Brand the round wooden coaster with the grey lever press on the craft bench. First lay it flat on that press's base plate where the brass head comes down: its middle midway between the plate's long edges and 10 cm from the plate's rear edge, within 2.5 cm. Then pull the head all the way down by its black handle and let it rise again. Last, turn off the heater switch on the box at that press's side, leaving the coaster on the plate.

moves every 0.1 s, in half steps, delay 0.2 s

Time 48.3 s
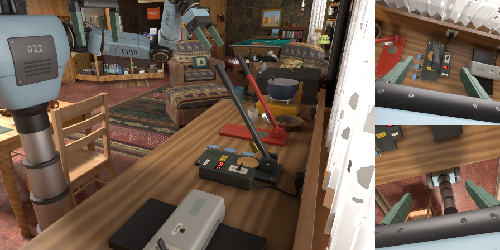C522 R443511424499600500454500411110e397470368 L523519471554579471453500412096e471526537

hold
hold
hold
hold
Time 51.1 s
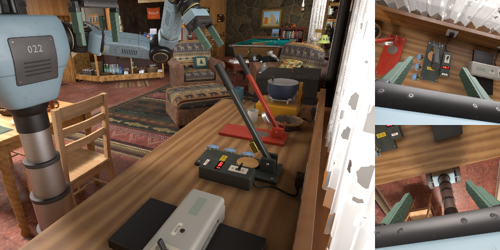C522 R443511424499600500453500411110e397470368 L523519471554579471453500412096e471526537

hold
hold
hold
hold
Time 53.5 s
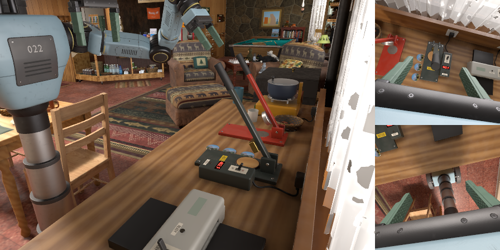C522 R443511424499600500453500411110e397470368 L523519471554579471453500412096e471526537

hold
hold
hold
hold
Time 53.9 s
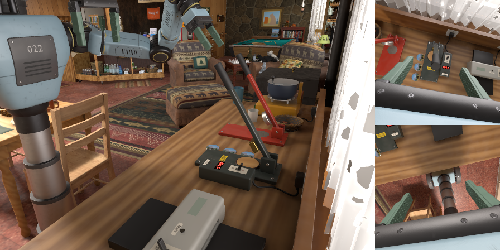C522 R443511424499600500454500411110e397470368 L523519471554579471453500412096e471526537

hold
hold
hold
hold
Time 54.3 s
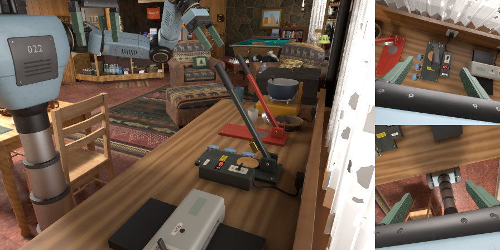C522 R443511424499600500453500411110e397470368 L523519471554579471453500412096e471526537

hold
hold
hold
hold
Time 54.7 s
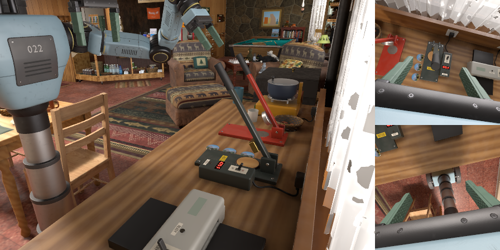C522 R443511424499600500453500411110e397470368 L523519471554579471453500412096e471526537

hold
hold
hold
hold
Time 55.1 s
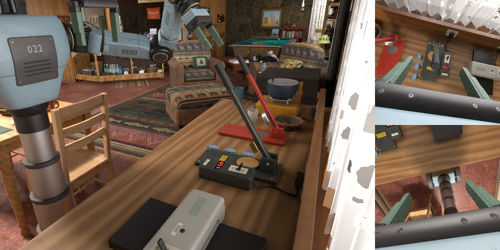C522 R443511424499600500453500411110e397470368 L523519471554579471453500412096e471526537

hold
hold
hold
hold
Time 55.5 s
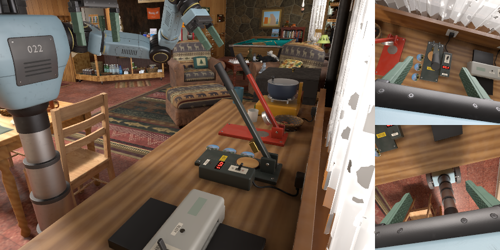C522 R443511424499600500453500411110e397470368 L523519471554579471453500412096e471526537

hold
hold
hold
hold
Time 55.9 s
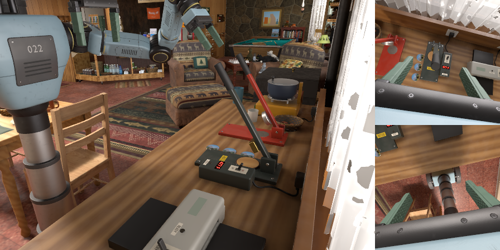C522 R443511424499600500453500411110e397470368 L523519471555579471453500412096e471526537

hold
hold
hold
hold
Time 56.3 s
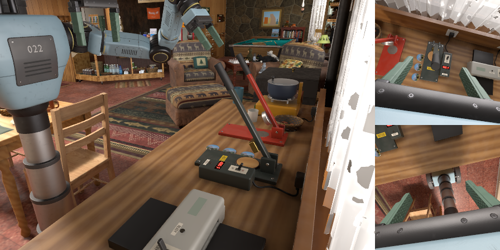C522 R443511424499600500453500411110e397470368 L523519471554579471453500412096e471526537

hold
hold
hold
hold
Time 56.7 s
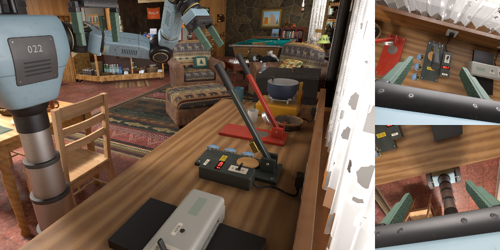C522 R443511424499600500453500411110e397470368 L523519471555579471453500412096e471526537

hold
hold
hold
hold
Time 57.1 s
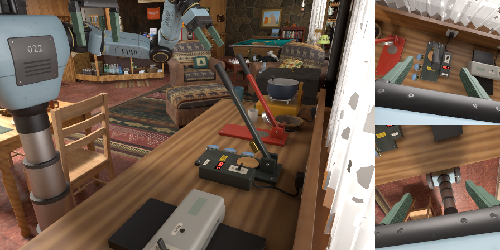C522 R443511424499600500454500411110e397470368 L523519471554579471453500412096e471526537

hold
hold
hold
hold
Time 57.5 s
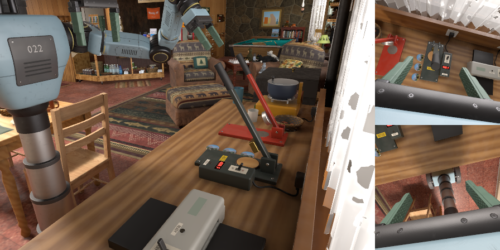C522 R443511424499600500453500411110e397470368 L523519471554579471453500412096e471526537

hold
hold
hold
hold
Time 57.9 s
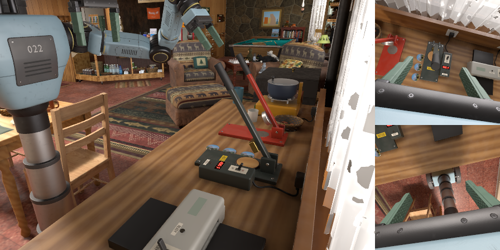C522 R443511424499600500453500411110e397470368 L523519471554579471453500412096e471526537

hold
hold
hold
hold
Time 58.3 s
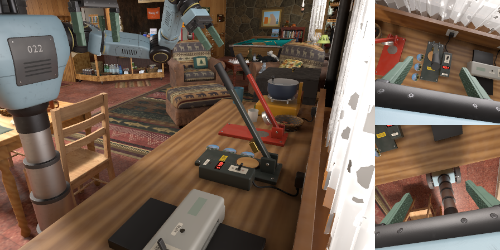C522 R443511424499600500454500411110e397470368 L523519471554579471453500412096e471526537

hold
hold
hold
hold
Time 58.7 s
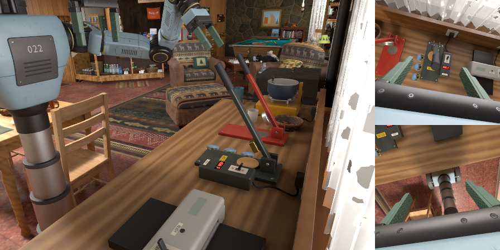C522 R443511424499600500453500411110e397470368 L523519471554579471453500412096e471526537

hold
hold
hold
hold
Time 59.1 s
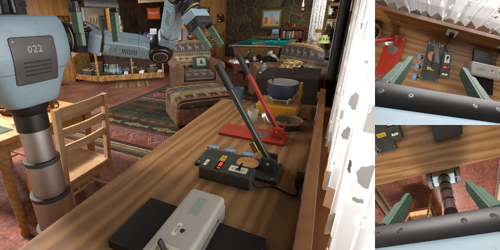C522 R443511424499600500453500411110e397470368 L523519471554579471453500412096e471526537

hold
hold
hold
hold
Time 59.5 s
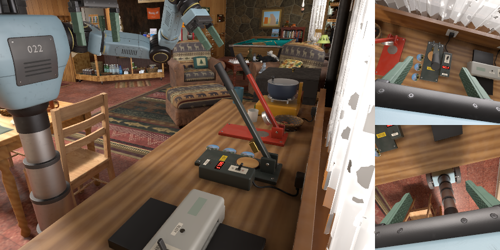C522 R443511424499600500453500411110e397470368 L523519471555579471453500412096e471526537

hold
hold
hold
hold
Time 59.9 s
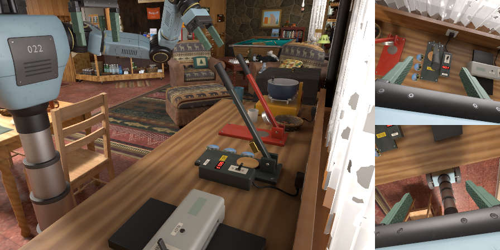C522 R443511424499600500453500411110e397470368 L523519471554579471453500412096e471526537

hold
hold
hold
hold
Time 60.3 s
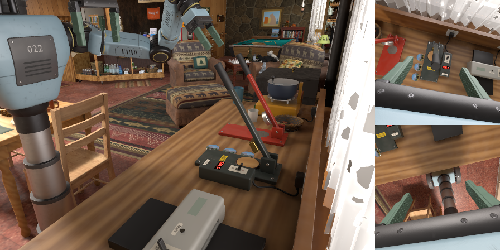C522 R443511424499600500454500411110e397470368 L523519471555579471453500412096e471526537

hold
hold
hold
hold
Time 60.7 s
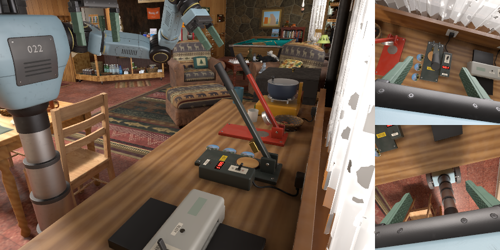C522 R443511424499600500453500411110e397470368 L523519471554579471453500412096e471526537

hold
hold
hold
hold
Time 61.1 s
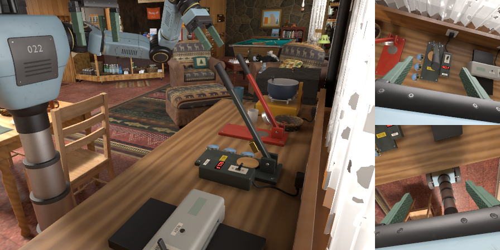C522 R443511424499600500453500411110e397470368 L523519471554579471453500412096e471526537

hold
hold
hold
hold
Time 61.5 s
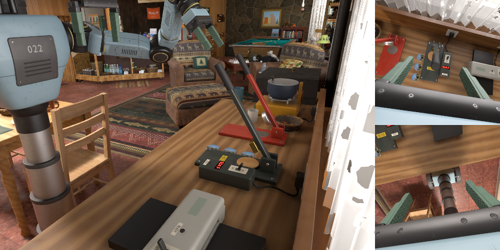C522 R443511424499600500454500411110e397470368 L523519471555579471453500412096e471526537

hold
hold
hold
hold
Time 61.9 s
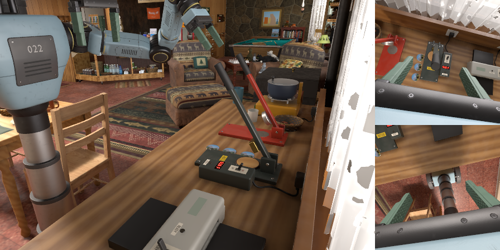C522 R443511424499600500453500411110e397470368 L523519471554579471453500412096e471526537

hold
hold
hold
hold
